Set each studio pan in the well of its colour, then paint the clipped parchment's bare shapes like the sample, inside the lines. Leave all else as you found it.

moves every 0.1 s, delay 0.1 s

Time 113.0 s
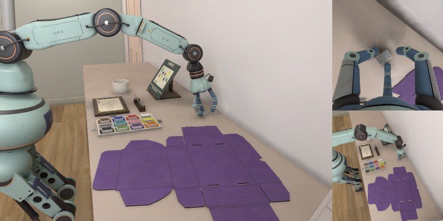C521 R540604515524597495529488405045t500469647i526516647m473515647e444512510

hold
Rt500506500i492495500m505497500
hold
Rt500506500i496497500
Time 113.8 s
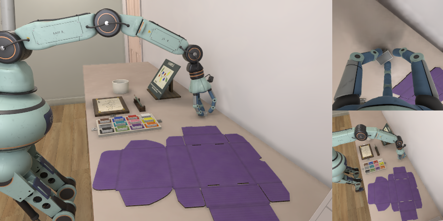C521 R540604515524597495529488405028t500478647i518511646m480512647e444512510

Ri493496497
R500498500m505495498
R500493500
R494487498500499500500t500504498
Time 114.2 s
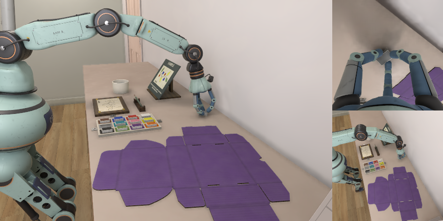C521 R540603515524597495529488405022t500479646i512507644m482512646e443511510

R485482495500497500500
R473480491500495500500
R461485487500494501500
R453489484500493501500m503494498
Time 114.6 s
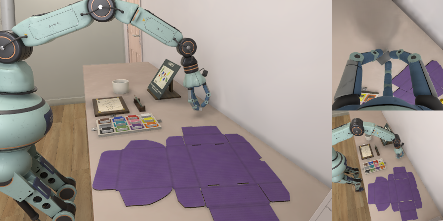C521 R529595511524597496535488407022t500479646i512507644m482512646e437493508

R450493483500492501500
R449496483500492501500
R449498483500493501500
R450499484500493501500
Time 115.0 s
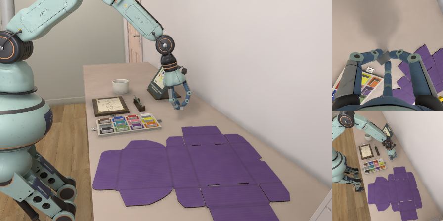C521 R507593504525597499545488412022t500479646i511507644m481512646e426475505

R449500483500492501500
R449500483500492501500
R448500483500493501500
R450501483500493501500
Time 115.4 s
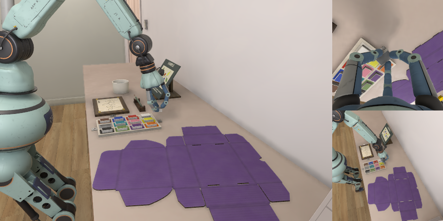C521 R485593497525597502555488417022t500479646i511507644m481512646e416463501

R449501483499492501500
R450501483499492501500
R450502483500492501500
R450504483500492501500
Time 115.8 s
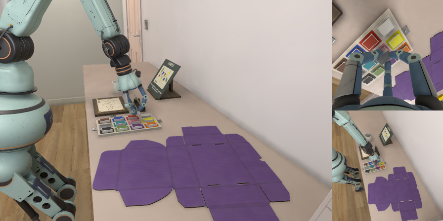C521 R463593490524597505564488424022t500479646i511507644m481512646e407456497

R452505484500492500500m503493498
R457507486500493500500
R464509488500495500500
R477510492
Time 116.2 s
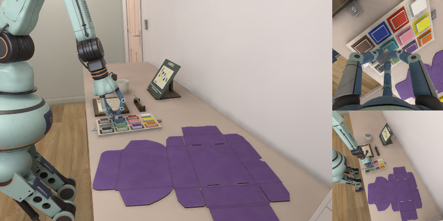C521 R444595483524597507571487431022t500478646i511507644m480511646e402453493

R488510496499499501500
R496508499
R499505500
hold
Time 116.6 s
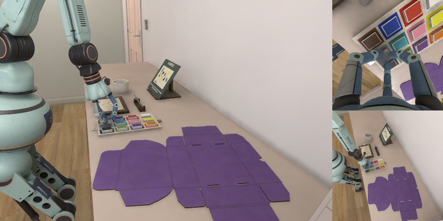C521 R441598482523597507572488431022t500478646i511507644m480511647e404454491

hold
R500500501
hold
R500500500
hold
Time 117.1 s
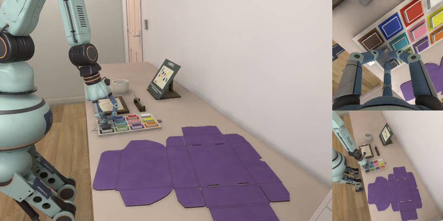C521 R441599482523597507572488431022t500478646i511507644m480511647e404455491

hold
R500504500500499499500
R499507499499498498500
R499507498
R499504499
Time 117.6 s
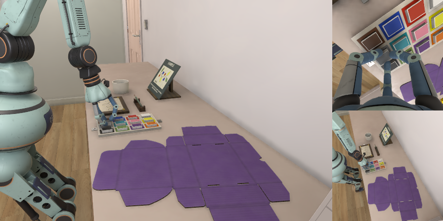C521 R441601482525597506573486433022t500478646i511507644m480511647e406456490

R500503500
hold
R500501500
R500501500
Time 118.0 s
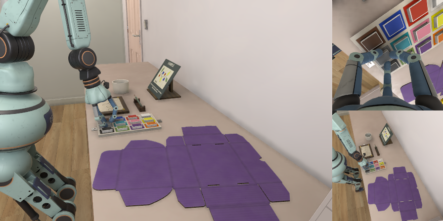C521 R441602482525597506573486433022t500478646i511507644m480511647e407457490

hold
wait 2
Rt500502499m502497498
Rt500499500m501500500
Rt500498500i502501500m498501500
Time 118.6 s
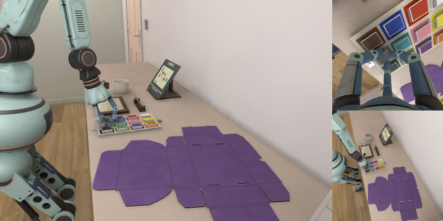C521 R441602482525597506573486433023t500478646i511507644m480511646e407457490

Rt500496500i504502500m496502500
hold
hold
hold
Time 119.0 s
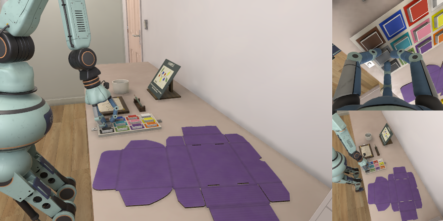C521 R441602482525597506573486433030t500474646i515508644m477513646e407457490

Rt500499500
hold
Rt500499500
Rt500499500
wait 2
R500494500t500495501i507504502m498501500
R500487501499498500500t500494501i509505502m498502500
R502484505498493500500t500498500i508505502
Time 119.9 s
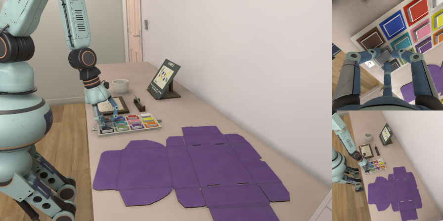C521 R441600482525597506573486433036t500471646i518510644m475513646e404455491

R504485510497488500500t500501500i505503501
R505488511496485500500i503502501
R505492511495483500500
R505495511495482501500
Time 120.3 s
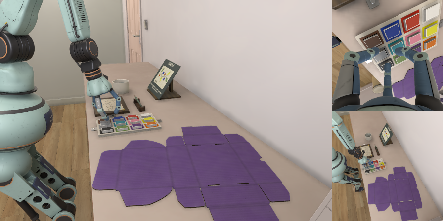C521 R442594486524597506584482449042t500470646i525514646m474515646e400451495

R505496512496482501500
R505497512496482501500
R505497512496482500500
R505498512496482500500
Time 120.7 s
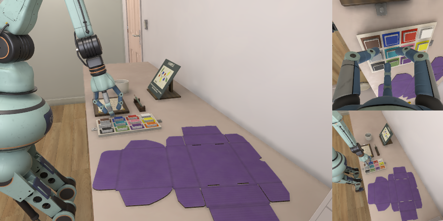C521 R445593491521598505595481474043t500471646i525514646m474515646e399451498

R505498512496482501500
R505498512496482501500
R505498512496482501500
R505498512497482501500
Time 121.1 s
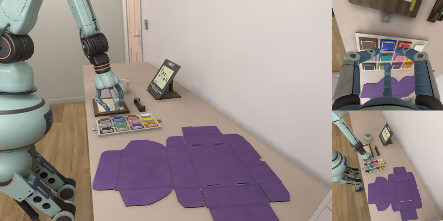C521 R447592496519598505598481502043t500471646i525514646m474515646e399451501

R505498512497482501500
R505499513497482500500
R506499512497482500500
R505499512497482501500
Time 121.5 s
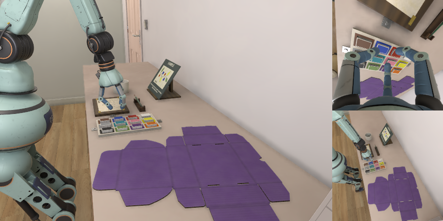C521 R449591502517598505594482529043t500471646i525514646m474515646e400451503

R505499513496482501500
R505500513497482500500
R505500512497482501500
R506499512497482501500
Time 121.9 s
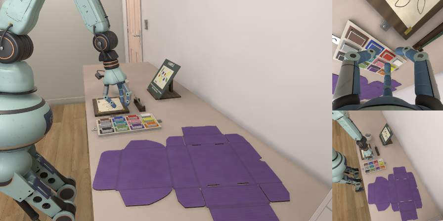C521 R451591507515599504582485555043t500471646i525514646m474515646e401452505

R506499512498482501500
R505500513498481501500
R505500513498482500500
R505500513498482500500
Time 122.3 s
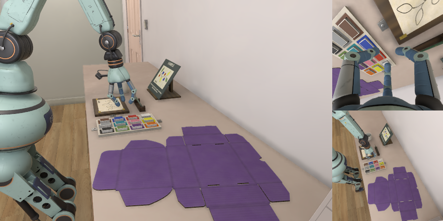C521 R453591512512599504564489576043t500471646i525514646m474515646e402453508

R506500512498482501500
R506500512498482501500
R505500512498481501500
R505500512498482501500
